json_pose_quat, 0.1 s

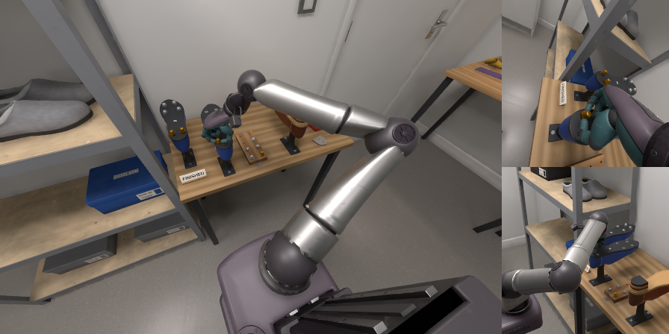R 474 39 167, 0 0 -100, 52 85 0, 6, tips 17 31 106, 18 61 108, 7 43 74, -10 40 66, -21 39 60. Base. Camera 10 122 626, 56 -25 -79, -40 -91 0
{"arm": {"position": [0.474, 0.039, 0.167], "rotation": [0.000, 0.271, 0.963, -0.001], "gripper": 0.006, "thumb": [0.017, 0.031, 0.106], "index": [0.018, 0.061, 0.108], "middle": [0.007, 0.043, 0.074], "ring": [-0.010, 0.040, 0.066], "little": [-0.021, 0.039, 0.060]}, "base": [0.000, 0.000, 0.000]}

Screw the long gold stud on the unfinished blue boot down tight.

{"arm": {"position": [0.474, 0.038, 0.166], "rotation": [-0.001, 0.352, 0.936, -0.001], "gripper": 0.000, "thumb": [0.018, 0.036, 0.103], "index": [0.019, 0.054, 0.104], "middle": [0.007, 0.043, 0.071], "ring": [-0.010, 0.040, 0.063], "little": [-0.021, 0.039, 0.057]}}
